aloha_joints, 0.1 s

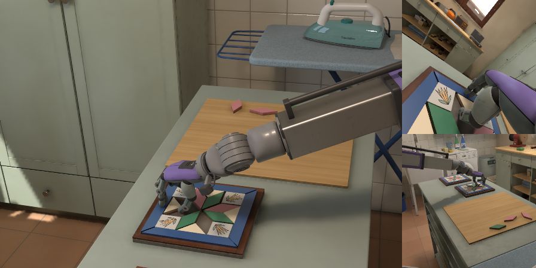R joints -25 72 203 -46 -34 60, 798 274 31, 24 -4 -97, 97 -9 25, 32, tips 15 24 122, 24 71 123, 7 71 123, -9 30 74, -18 30 66. Torso joints 706. Base. Camera 285 1260 814, 35 -80 -48, -92 -38 -4
[-0.436, 1.263, 0.203, -0.795, -0.597, 1.042, 0.35, 0.015, 0.024, 0.122, 0.024, 0.071, 0.123, 0.007, 0.071, 0.123, -0.009, 0.030, 0.074, -0.018, 0.030, 0.066, 0.706, 0.000, 0.000, 0.000]

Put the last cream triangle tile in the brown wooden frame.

[-0.436, 1.263, 0.203, -0.795, -0.597, 1.042, 0.36, 0.015, 0.022, 0.122, 0.023, 0.071, 0.123, 0.007, 0.071, 0.123, -0.009, 0.031, 0.077, -0.017, 0.031, 0.068, 0.706, 0.000, 0.000, 0.000]
